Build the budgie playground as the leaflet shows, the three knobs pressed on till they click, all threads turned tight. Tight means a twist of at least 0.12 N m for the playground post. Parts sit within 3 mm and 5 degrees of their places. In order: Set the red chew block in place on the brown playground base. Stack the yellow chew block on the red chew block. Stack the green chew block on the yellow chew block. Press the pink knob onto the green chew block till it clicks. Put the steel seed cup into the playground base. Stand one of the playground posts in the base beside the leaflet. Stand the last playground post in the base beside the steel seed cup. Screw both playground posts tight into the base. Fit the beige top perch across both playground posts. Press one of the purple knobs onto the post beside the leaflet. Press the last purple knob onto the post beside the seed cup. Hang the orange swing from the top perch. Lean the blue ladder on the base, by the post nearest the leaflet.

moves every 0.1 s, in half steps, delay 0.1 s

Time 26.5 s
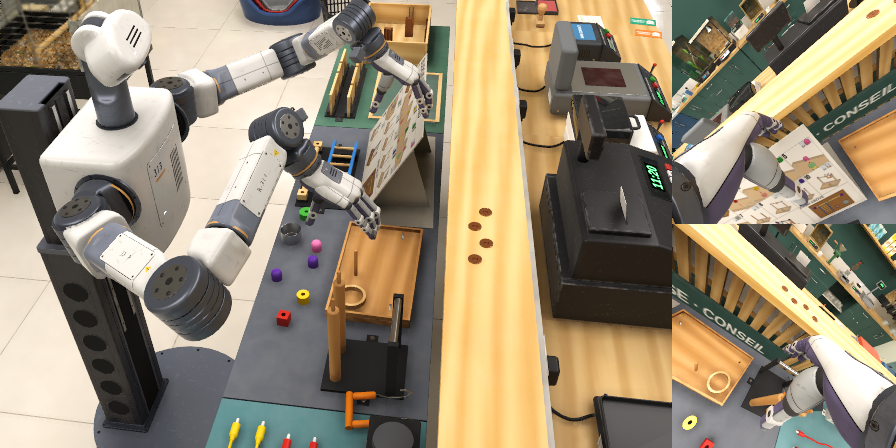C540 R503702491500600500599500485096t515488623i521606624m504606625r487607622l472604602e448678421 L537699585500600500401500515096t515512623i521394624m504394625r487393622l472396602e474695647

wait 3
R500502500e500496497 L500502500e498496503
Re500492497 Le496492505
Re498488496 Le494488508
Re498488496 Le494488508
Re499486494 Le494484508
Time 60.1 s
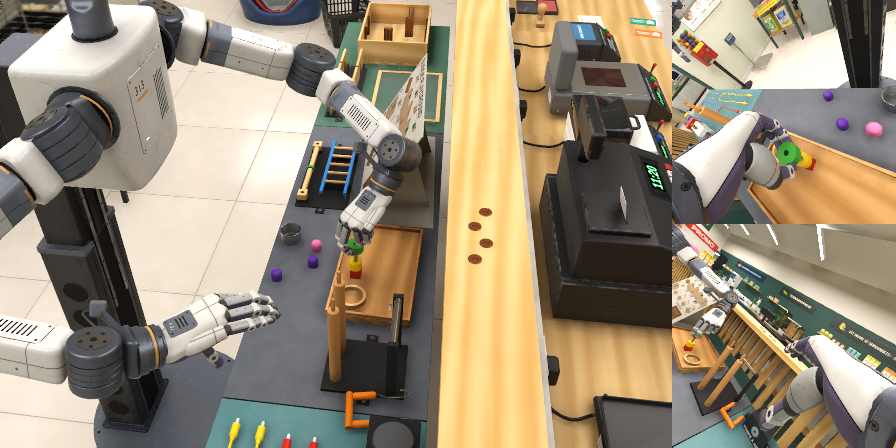C540 R465697420555577533566436540096t515488623i521606624m504606625r487607622l472604602e346670412 L511747526499600501576500565026t515474624i524431625m506433624r490458556l478458551e487683604

L500508500
L500508500
L500506500
L500504500
L500502500
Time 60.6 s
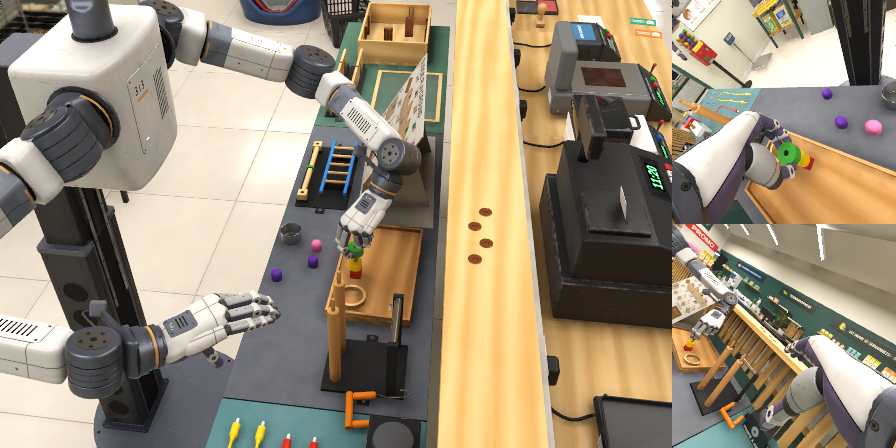C540 R465697420555577533566436540096t515488623i521606624m504606625r487607622l472604602e346670412 L511749527500600501576500565026t515474624i524431625m506433624r490458556l478458551e487684603

hold
hold
hold
L500512500
L500524500
L500528500
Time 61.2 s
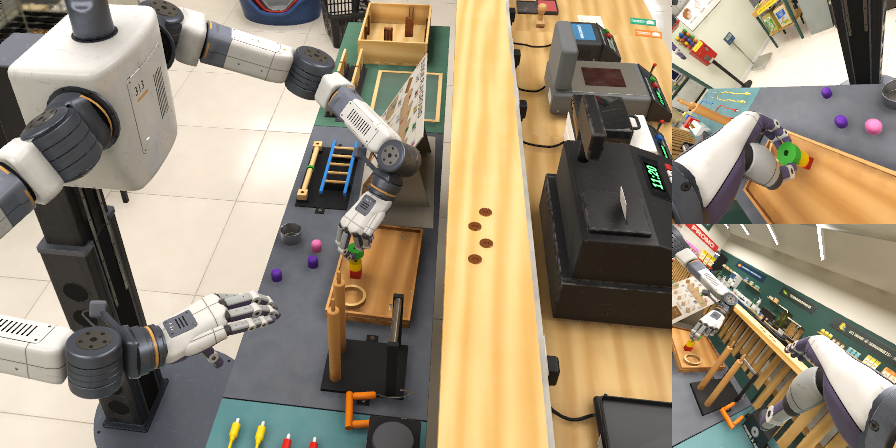C540 R465697420555577533566436540096t515488623i521606624m504606625r487607622l472604602e346670412 L511751527500600501576500565026t515474624i524431625m506433624r490458556l478458551e487684603

L501522498t501487497i499508499m500505499r500499500
L500514500t500496499i500503499m500502499
L500506500t500501500i500499500m500499500r500501500
Lt500503500i500497500m500497500r500501500
Lt500505500i500495500m500495500
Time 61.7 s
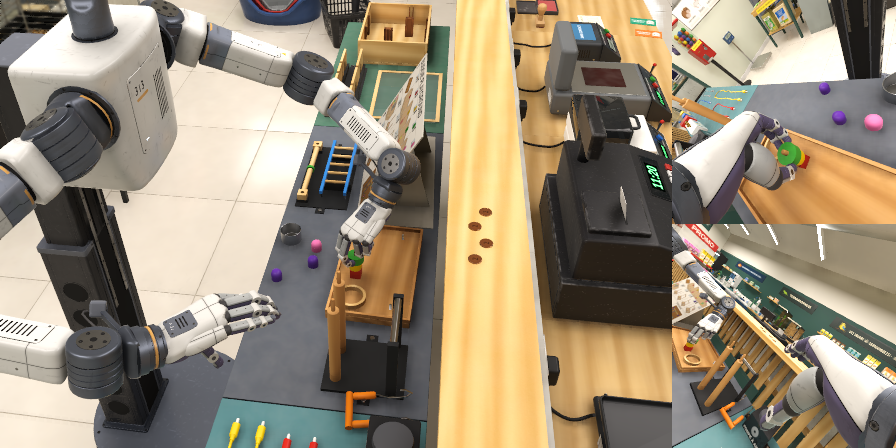C540 R465697420555577533566436540096t515488623i521606624m504606625r487607622l472604602e346670412 L511755527499600501576500565030t515476624i524430625m506431625r490458556l478458551e486687602

Lt500508500i500492500m500492500r500501504l500501504
Lt500506500i500495500l500501503
Lr500501507l501502506
L500496500l500501503
L500484500r500500504l500500503
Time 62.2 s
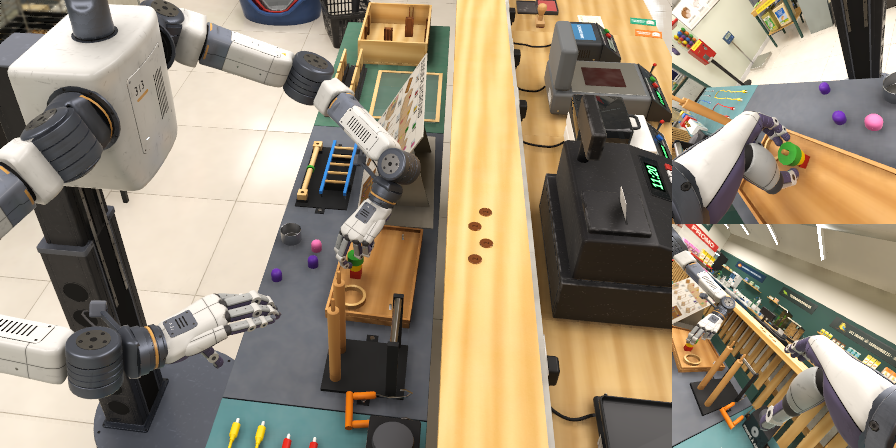C540 R465697420555577533566436540096t515488623i521606624m504606625r487607622l472604602e346670412 L511755526500600501576500565044t514482624i524423625m506424625r490460562l478460556e486687602

L498470503t501496501i500505500m500504501r500500503l500500503
L484458518
L467454538t501499500i500501500m500500501l501501502e498478563
L447468565t500493499i499503500m500503499r500500499l501500500e485482594
L432494584t500499500i500501500m500501500r500500501l501500500e470492607
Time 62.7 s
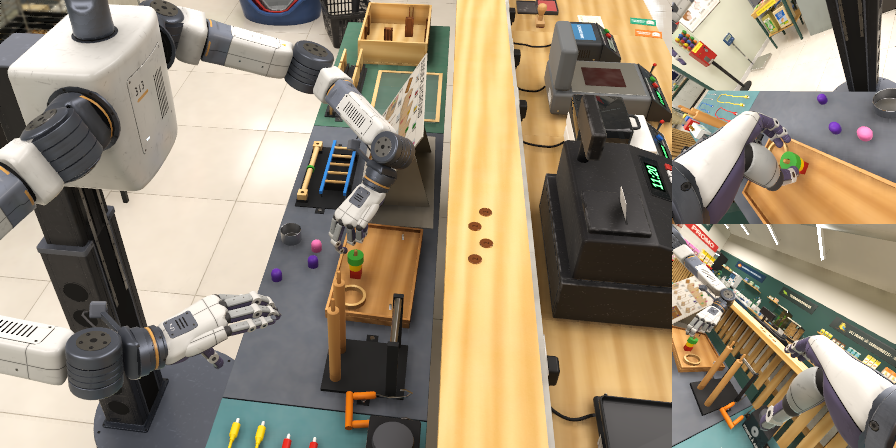C540 R465697420555577533566436540096t515488623i521606624m504606625r487607622l472604602e346670412 L507746531500600501576500565038t515480624i524427625m506426626r490460566l478461560e486684609

L427528588499498502500i500501500e458508603
L431550583r500500501e454514588
L443560567
L456556552
L476546529
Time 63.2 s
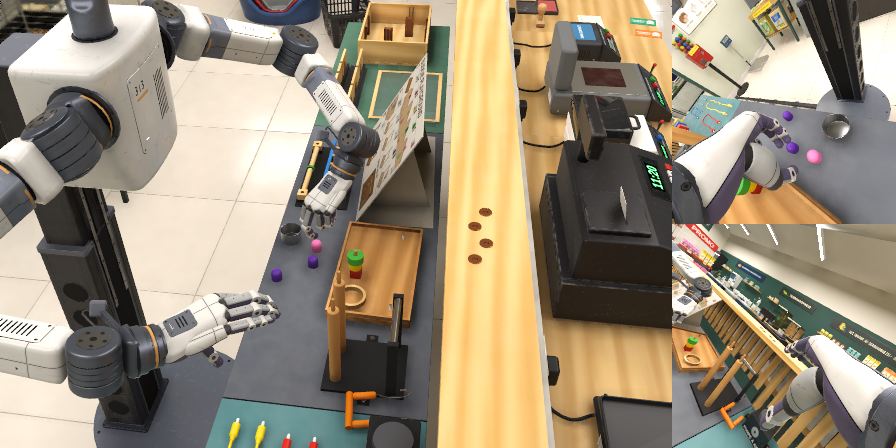C540 R465697420555577533566436540096t515488623i521606624m504606625r487607622l472604602e346670412 L490755551500600500575500566035t515478625i524428625m506427626r490460566l479461559e476685632

L489534514
L498518503
L500506500
hold
hold
hold
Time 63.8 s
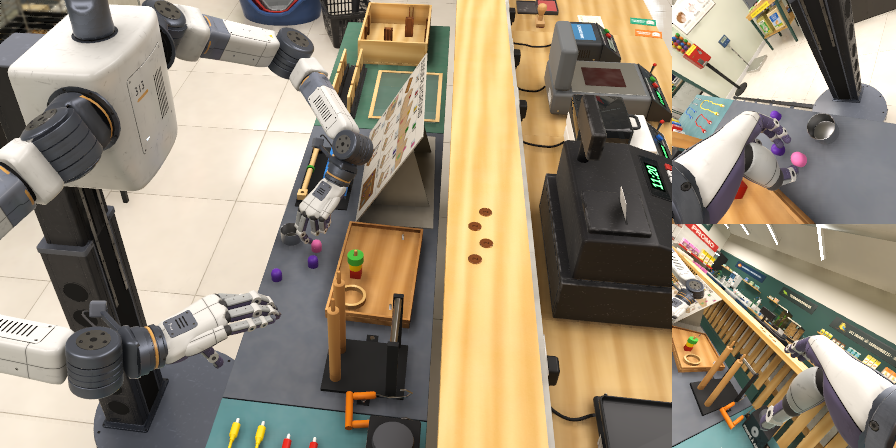C540 R465697420555577533566436540096t515488623i521606624m504606625r487607622l472604602e346670412 L488761554499600500575500566035t515478625i524428625m506427626r490460566l479461559e473687635

L500518500498500499500
L500536500
L500546500
L501538498t500494500i500506500m500507500
L500524500t500488500i500512500m500513500
L500508500t500493500i500507500m500506500
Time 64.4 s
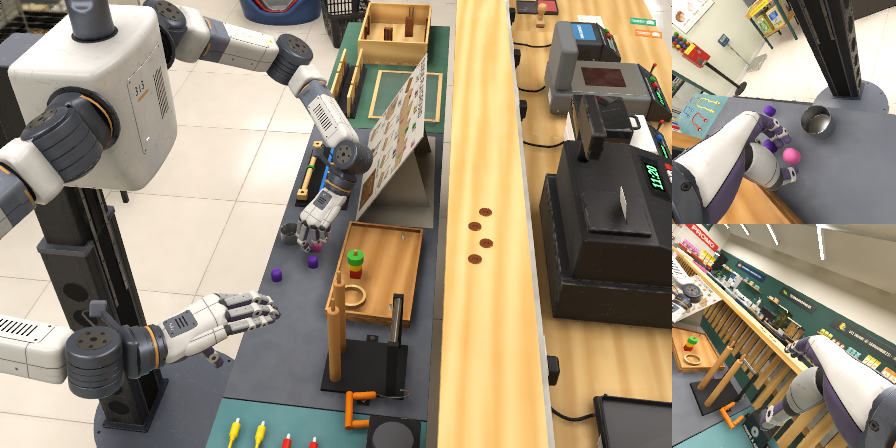C540 R465697420555577533566436540096t515488623i521606624m504606625r487607622l472604602e346670412 L488769554500600499575501566033t515477625i524429625m506429626r490460566l479461559e472691633

Lt501490498i499505499m500505498r500500499l500500499
Lt502481493i498508497m499508496r500500497l500500497
Lt503473489i498513495m499513494
L500498500t503472489i498515495m499513494r500500497
L500484500t502473488i498516494m500513494r500500497l501499498
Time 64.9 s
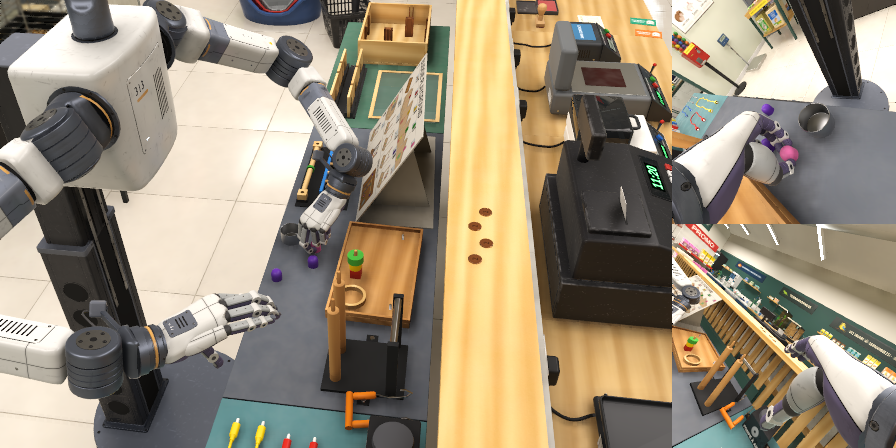C540 R465697420555577533566436540096t515488623i521606624m504606625r487607622l472604602e346670412 L488770554500600499575500566016t516467624i524436625m506437625r490460564l479461557e472692633

L502466497t502472488i497517494m500515494l501499498e508480506
L514444485m500512495r500500497l501499498
L524426471t502474489m500511495r500500497l500500498
L540414450t501476491i498516495m500510496l500500498
L553412435t501477491i498515495m501509496r500499497l500500498
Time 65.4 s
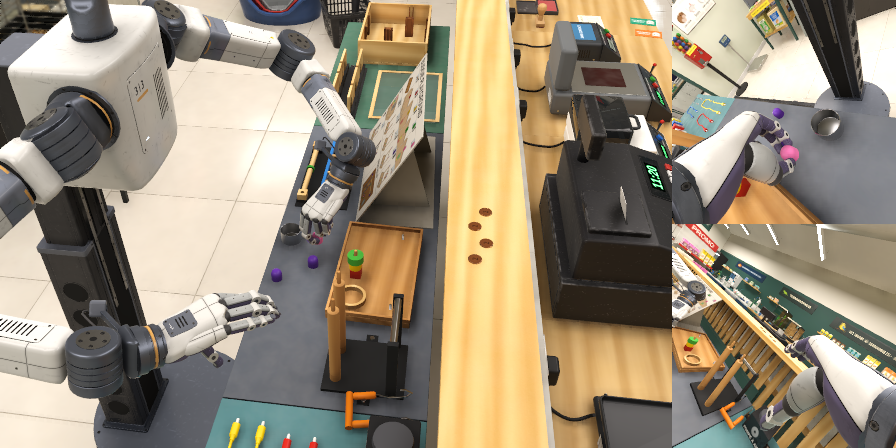C540 R465697420555577533566436540096t515488623i521606624m504606625r487607622l472604602e346670412 L490760551500600499575500566014t516467624i524436625m505439624r490460560l479460554e475687633

L563424422t501478492l500499498e548470426
L568440416t501480493i497513496m500508497
L564464421t501481493m500507497r500499499l500499499
L556484432t501481493i497512496
L536504455t501482494r499499499
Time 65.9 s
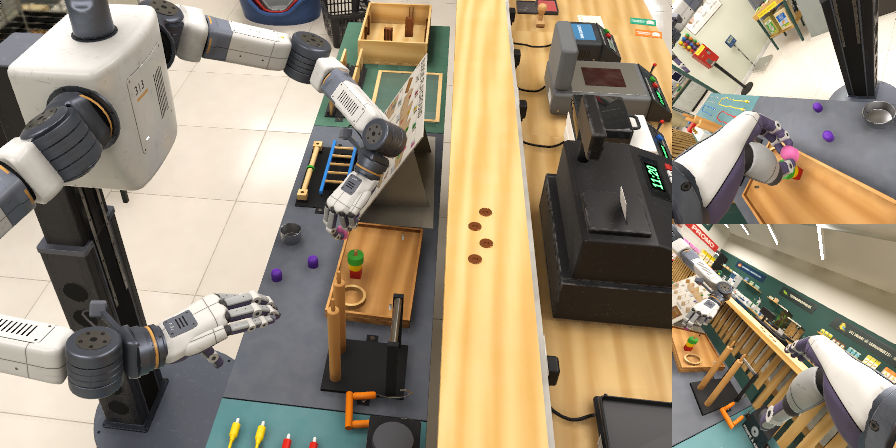C540 R465697420555577533566436540096t515488623i521606624m504606625r487607622l472604602e346669412 L506743533500600500575500566015t515467624i525436625m506439624r490459557l478459552e486681614

L517516480r499499499
L505516496
L502508501
hold
hold
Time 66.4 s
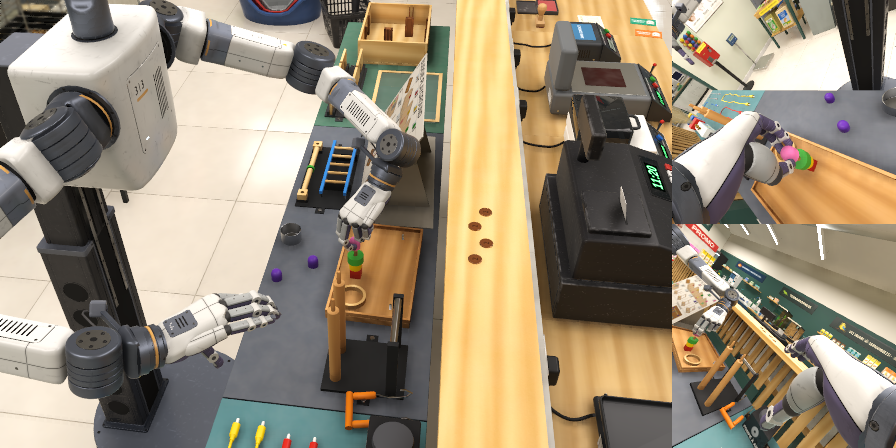C540 R465697420555577533566436540096t515488623i521606624m504606625r487607622l472604602e346669412 L511745527500600500575500566015t515468624i524436625m506439624r490458556l478458551e487682606

hold
L500502500498500499500t501481493m500506498r500499499
L502504501493500500500
L503508502490500500500
L502510504493500500500
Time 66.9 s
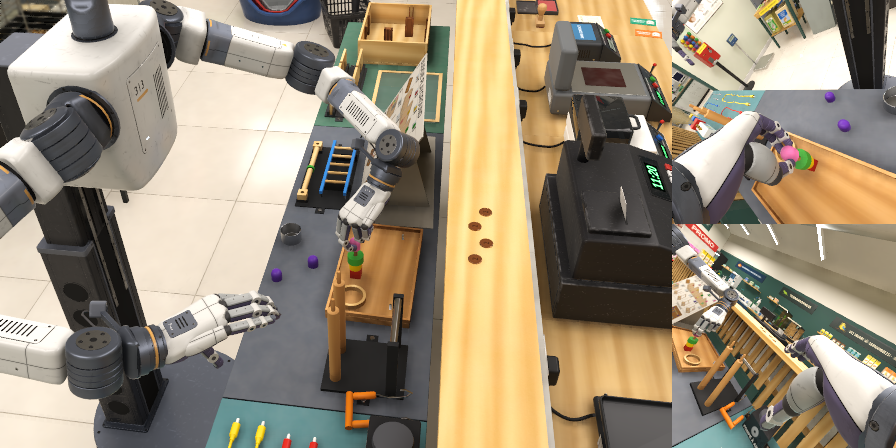C540 R465697420555577533566436540096t515488623i521606624m504606625r487607622l472604602e346669412 L511745527500600498575501566015t515468624i524436625m506438625r490457556l478458551e487683606

L502510501496500499500
L500510500
L500510500
L500510500
L500508500
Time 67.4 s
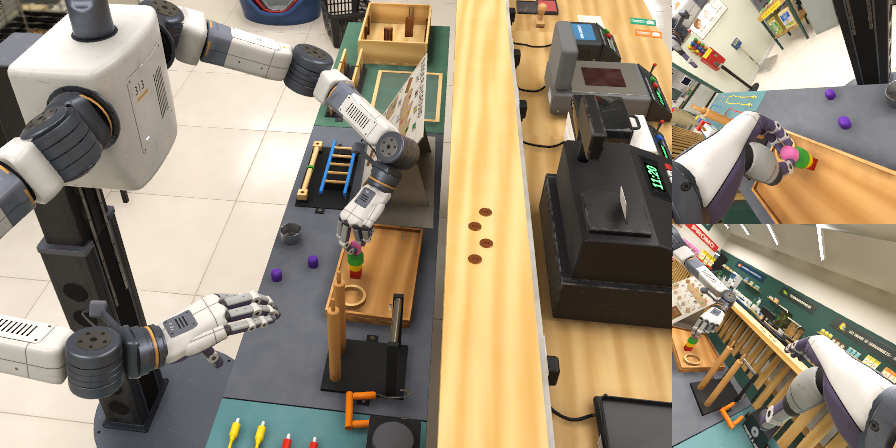C540 R465697420555577533566436540096t515488623i521606624m504606625r487607622l472604602e346669412 L511748527501600494575504566015t515468624i524436625m506438625r490457556l478458551e486685607

L500508500
hold
hold
hold
L500506500t502480493i497513496
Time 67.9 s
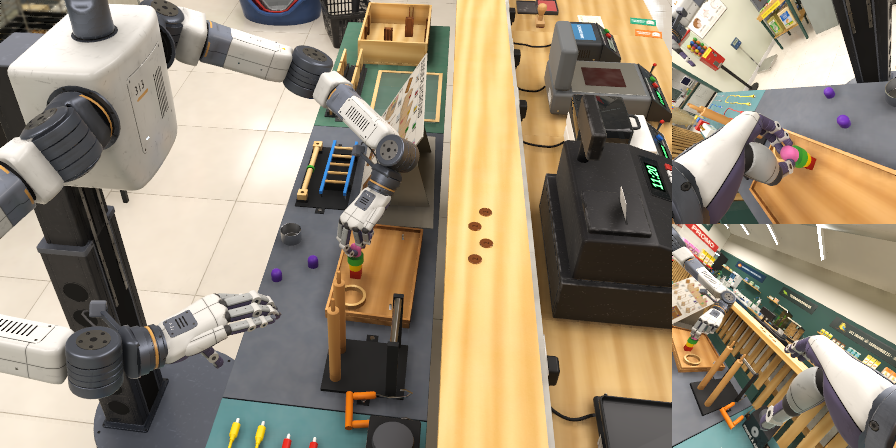C540 R465697420555577533566436540096t515488623i521606624m504606625r487607622l472604602e346669412 L511749527501600494575504566015t515468624i524436625m506438625r490457556l478458551e485686607

L501512498
L501516498499500502500
L500520500
L500522500
L501522498
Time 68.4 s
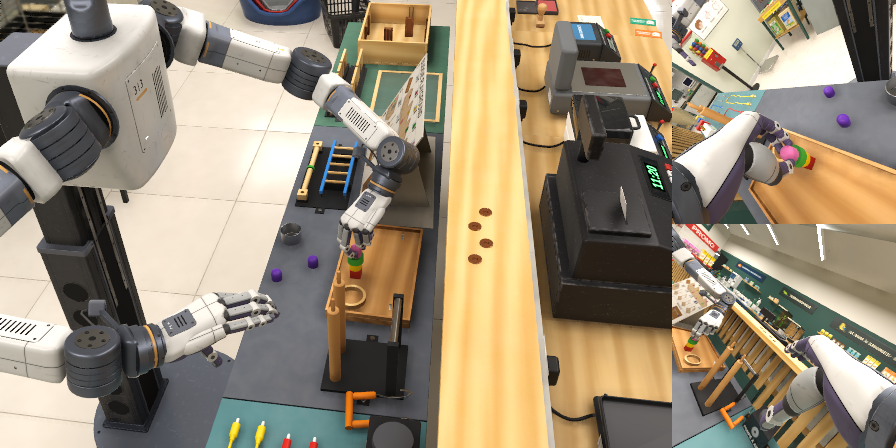C540 R465697421555577533566436540096t515488623i521606624m504606625r487607622l472604602e346669412 L511750527500600493575505566015t515468624i524436625m506439624r490457556l478458551e485687606

L501524498t503479492i498511496m500508496
hold
Lt503477492i498512496m500509497
Lt503474489i498514495m500510496
Lt503471488i498516495m500512496
L500516500m500512495e503498500
L500504500
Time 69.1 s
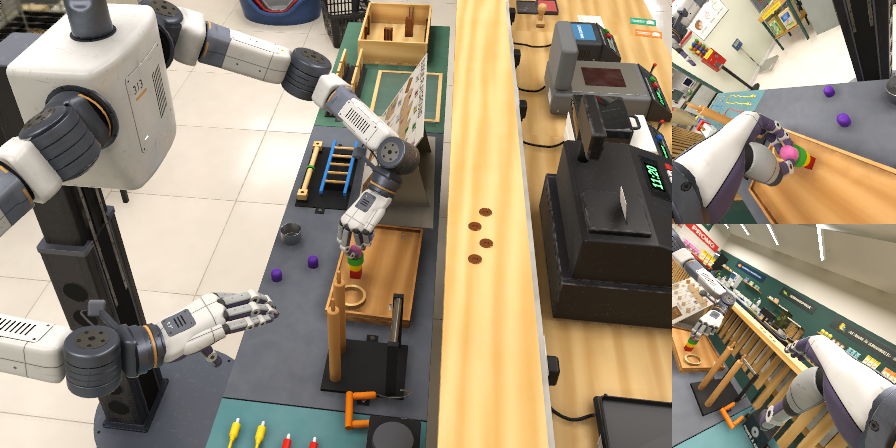C540 R465697421555577533566436540096t515488623i521606624m504606625r487607622l472604602e346669412 L511750527500600493575505566015t515467623i524436625m506439623r490457556l478458551e485687606

L500500500t501485495i498508498m500506498
Lt500500499i499500500m500500499
Lt500502500i500498500m500498500
Lt500504500i500496500m500496500
Lt500506500i500494499m500493500r500501502l500501502
